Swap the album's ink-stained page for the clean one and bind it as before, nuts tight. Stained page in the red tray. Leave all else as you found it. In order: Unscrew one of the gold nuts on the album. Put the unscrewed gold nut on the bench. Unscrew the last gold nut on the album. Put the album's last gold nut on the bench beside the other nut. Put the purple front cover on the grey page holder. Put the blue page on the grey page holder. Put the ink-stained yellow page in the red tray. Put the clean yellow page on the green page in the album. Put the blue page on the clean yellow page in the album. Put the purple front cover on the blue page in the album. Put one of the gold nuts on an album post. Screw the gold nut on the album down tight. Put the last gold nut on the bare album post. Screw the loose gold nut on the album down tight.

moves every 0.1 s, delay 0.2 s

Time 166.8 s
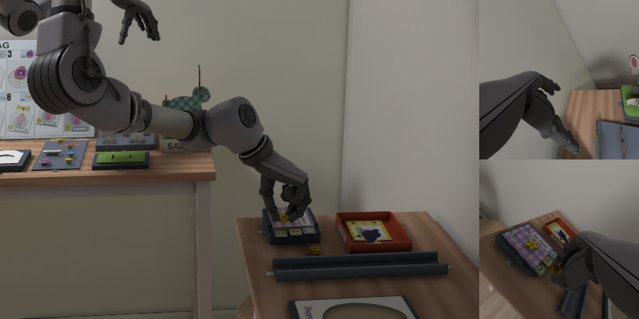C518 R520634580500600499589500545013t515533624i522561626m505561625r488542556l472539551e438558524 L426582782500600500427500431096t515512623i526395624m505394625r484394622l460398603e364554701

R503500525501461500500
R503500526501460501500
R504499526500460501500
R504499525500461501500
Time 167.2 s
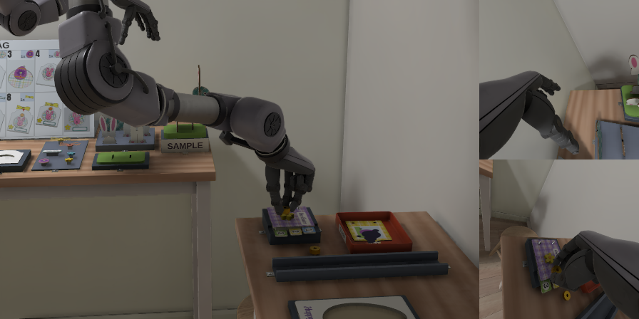C518 R521634591501600499549500587013t515533624i522561626m505560625r488542556l472539551e450558526 L426582782500600500427500431096t515512623i526395624m505394625r484394622l460398603e364554701

R503500526501460501500
R503500525501462501500
R502501524500464501500
R502504517500475500500t500511497r500501500l500501499
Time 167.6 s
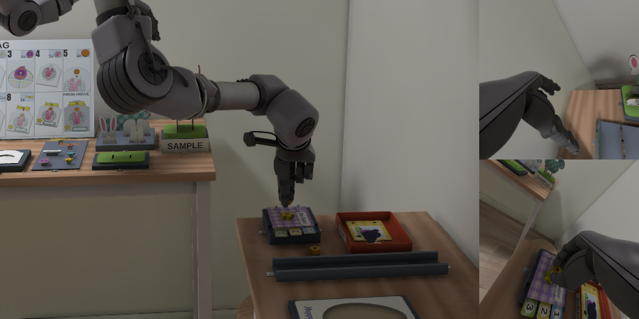C518 R522634602501600500493500600013t515533624i522561626m505560625r488542556l472539551e463561538 L426582781500600500427500431096t515512623i526395624m505394625r484394622l460398603e364554701

R501508509500487500500
R500507501499496501500
R500502501500499501500
R500500501
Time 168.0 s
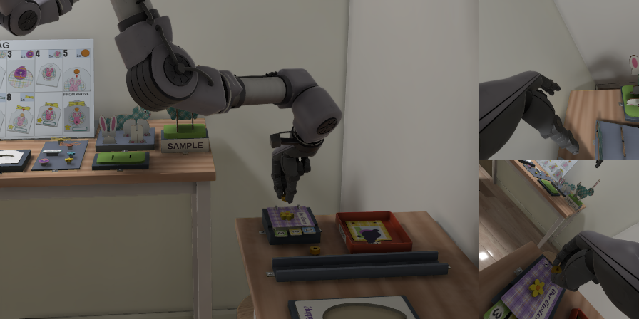C518 R522636608501600500463500593013t514533624i522560626m505561625r488543556l472540550e468563549 L426582782500600500427500431096t515512623i526395624m505394625r484394622l460398603e364554701

hold
hold
hold
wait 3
R499500500
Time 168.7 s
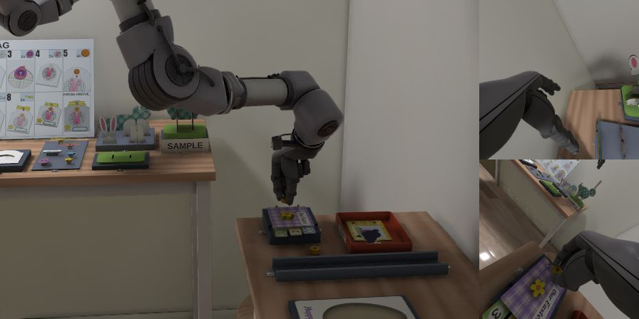C518 R522636608500600500463500593013t514533624i522560626m505561625r488543556l472540550e468563549 L426582782500600500427500431096t515512623i526395624m505394625r484394622l460398603e364554701

R498500500
R496501500
R495501501
R495501501
R496500501
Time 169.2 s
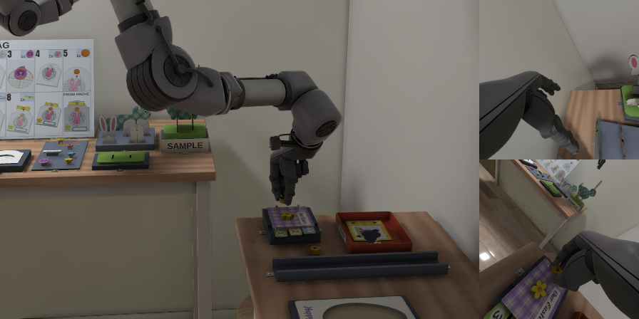C518 R521637608500600500463500593013t514533624i522560626m505561625r488543556l472540550e467563548 L426582782500600500427500431096t515512623i526395624m505394625r484394622l460398603e364554701

R495500501
R495501501
R495501501
R496501501t502511497
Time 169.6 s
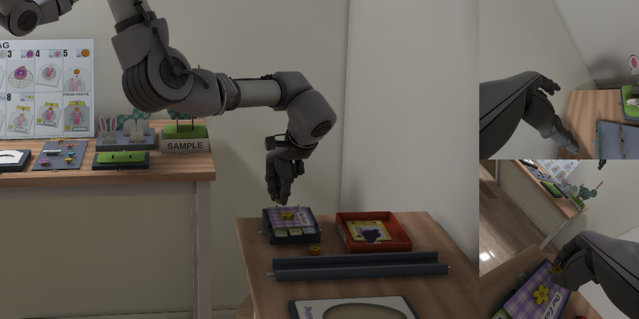C518 R519637608500600500463500593013t514533624i522560626m505561625r488543556l472540550e465564548 L426582782500600500427500431096t515512623i526395624m505394625r484394622l460398603e364554701

R497502500
R498503500
R499504500
R500504500
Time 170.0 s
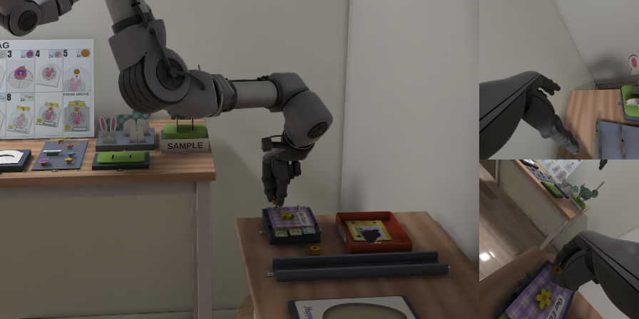C518 R517638608500600500463500593013t515533624i522560626m505560625r488543556l472540550e464564548 L426582782500600500427500431096t515512623i526395624m505394625r484394622l460398603e364554701

R501504500
R501504500
R500503500
R500502500
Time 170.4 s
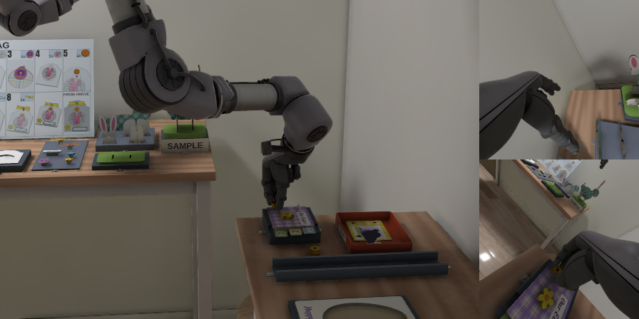C518 R518640609500600500463500593013t515533624i522560626m505560625r488543556l472540550e464564549 L426582782500600500427500431096t515512623i526395624m505394625r484394622l460398603e364554701

hold
hold
R500500500500515500500t502513496i499492497
R499500500500532500500t502514496m500494498
R498501499499545500500
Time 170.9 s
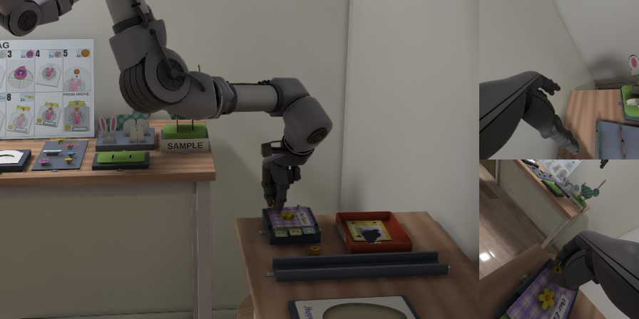C518 R518640609500600500465500594013t515533624i522560626m505560625r488543556l472540550e463564548 L426582782500600500427500431096t515512623i526395624m505394625r484394622l460398603e364554701

R499501500500553500500
R499501500500554499500
R499500500500554499500
R498500501500554499500
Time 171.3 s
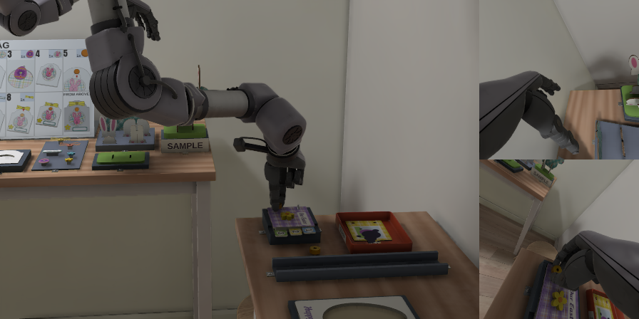C518 R517640609499600500532500595012t515533624i522560625m505560625r488543556l472540550e446567544 L426582782500600500427500431096t515512623i526395624m505394625r484394622l460398603e364554701

R499501501499551499500
R499501501499551499500
R499500501499551499500
R499501501499552499500
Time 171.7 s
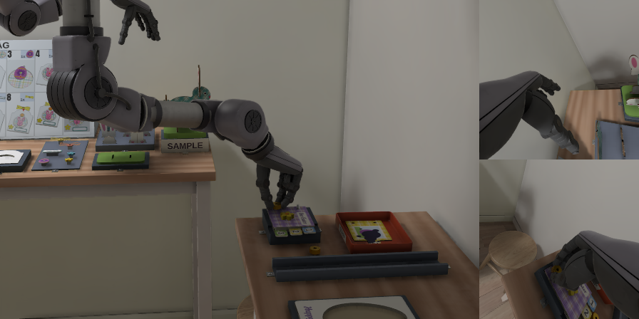C518 R517640609499600500589501545012t515533624i522561625m505561625r488543556l472540550e430570556 L426582782500600500427500431096t515512623i526395624m505394625r484394622l460398603e364554701

R500501501499554499500
R500500501499556500500
R500500501499557500500
R500500501499552500500t500506499i500495499m500497499
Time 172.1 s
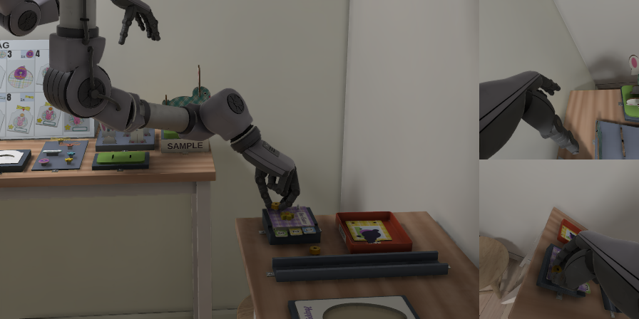C518 R517640609500600501595500469012t515533624i522561625m505561625r488543556l472540550e431571572 L426582782500600500427500431096t515512623i526395624m505394625r484394622l460398603e364554701

R500500501499545500500t500501500i500501500m500499500
Rt500499500m500501500
R499500501499496501500i500501500
R498501499499470501500t501499500i500501500m500501500
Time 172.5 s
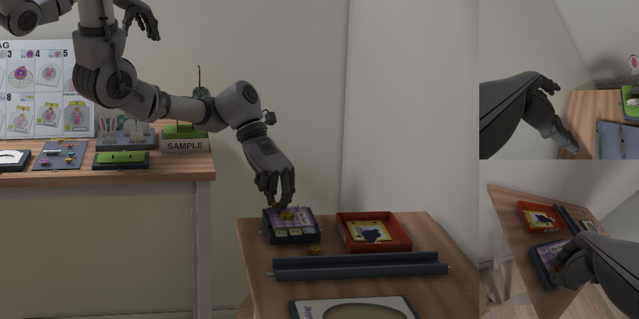C518 R518640609501600501553500415014t515532625i522562626m505561626r488543556l472540550e440569585 L426582782500600500427500431096t515512623i526395624m505394625r484394622l460398603e364554701

R498501499500454500500i500501500
R499500499500447500500t500495500i500504500m500505500
R499499499500443500500i500504499r500498504l500499504
R500499499500443500500r500499505l500499505
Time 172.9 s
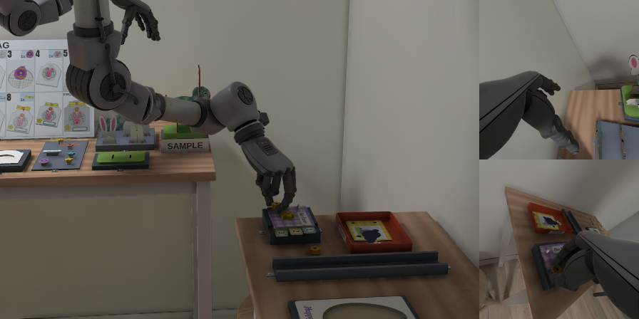C518 R517640609500600500586500448018t515531625i522564626m505563626r488543556l472540550e431571573 L426582782500600500427500431096t515512623i526395624m505394625r484394622l460398603e364554701

R500499499501446500500i500501500r500499505l500499505
R501499499501446500500r500499506l500499504
R501499498501447499500l500499504
R502499499501448500500l500499503
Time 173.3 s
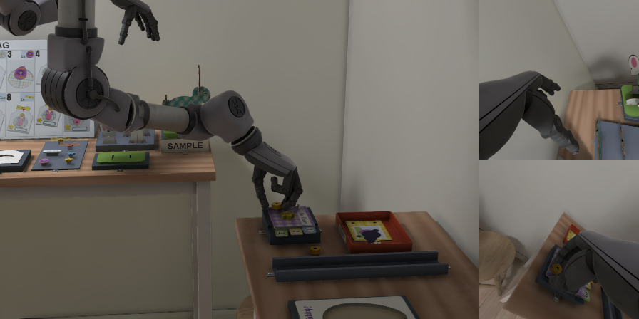C518 R517640609499600499596501527026t515527625i522568625m505567626r488541561l473539556e430570556 L426582782500600500427500431096t515512623i526395624m505394625r484394622l460398603e364554701

R502499499501448500500r500500502
R502499500501446500500r500500501
R501499500501445501500
R502498500500444501500
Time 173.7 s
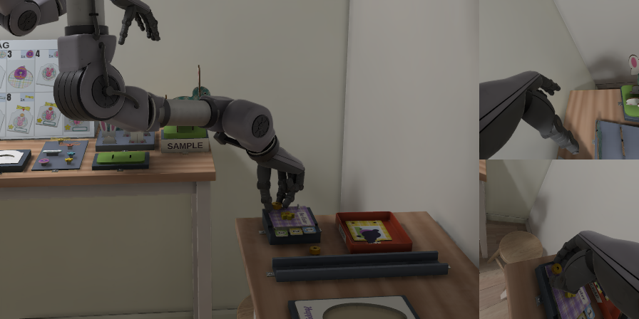C518 R518640608501600499550500587026t515527625i522567626m505567626r489540566l473538559e445567544 L426582782500600500427500431096t515512623i526395624m505394625r484394622l460398603e364554701

R502498500500442501500
R502498501501442502500t500503500i500497500m500497500
R502498501501443502500t500506500i499494500m500494500
R502498501500446501500
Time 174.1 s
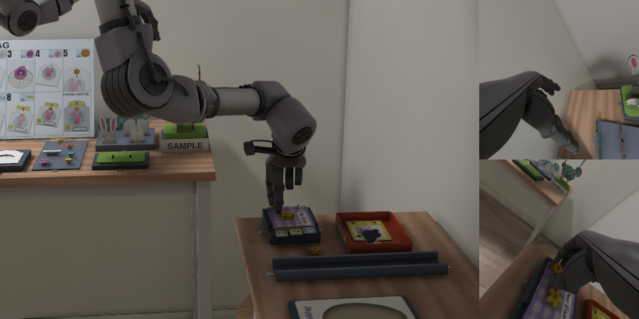C518 R518640608502600499470502595026t515527625i522567626m505567626r489540566l473538559e465564550 L426582781500600500427500431096t515512623i526395624m505394625r484394622l460398603e364554701

R501499501499454501500t500505500i500499500m500494500
R501499500499468501500t500501499i500497499m500498499
R500499499499495501500t501505498i500494498m500497498r500500499l500500499
R500500498499522501500t501510497i499492498m500495497r500500497l500500497
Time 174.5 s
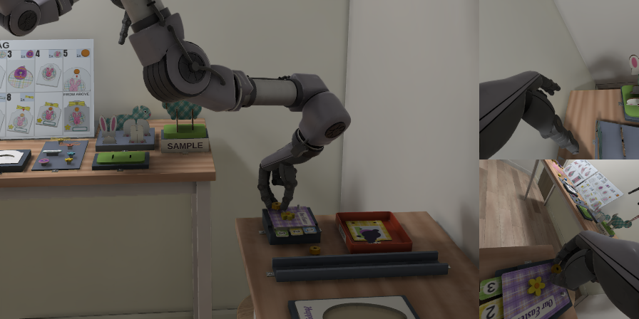C518 R519640609501600500415501552015t515532625i522565626m505561626r489540566l473538559e474563568 L426582782500600500427500431096t515512623i526395624m505394625r484394622l460398603e364554701

R499501498500541500500t501509497m500496498
R500500498500552500500t501510497m500496498r500500497
R499500498500556500500t502510497i499491498m500495498r500500497l500500498
R499500499501557500500t502511497i499491497l500500498
